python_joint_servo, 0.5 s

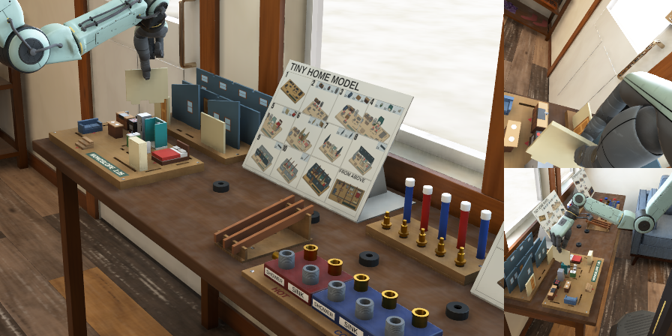R joints -64 21 89 36 -84 -55, 209 578 197, -5 10 -99, -54 83 11, 0, tips 19 46 148, 22 66 150, 8 54 76, -13 52 68. Torso joints 785. Base. Camera 1340 -1194 721, -39 85 -36, 91 42 2
arm.servo_j([-1.121, 0.359, 1.549, 0.626, -1.464, -0.952])
arm.gripper.move(0.000)
arm.move_thumb(0.019, 0.046, 0.148)
arm.move_index(0.022, 0.066, 0.150)
arm.move_middle(0.008, 0.054, 0.076)
arm.move_ring(-0.013, 0.052, 0.068)
torso.move(0.785)
base.move(0.000, 0.000, 0.000)

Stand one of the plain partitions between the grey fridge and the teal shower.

arm.servo_j([-1.101, 0.376, 1.414, 0.727, -1.597, -1.287])
arm.move_thumb(0.021, 0.055, 0.145)
arm.move_index(0.023, 0.057, 0.147)
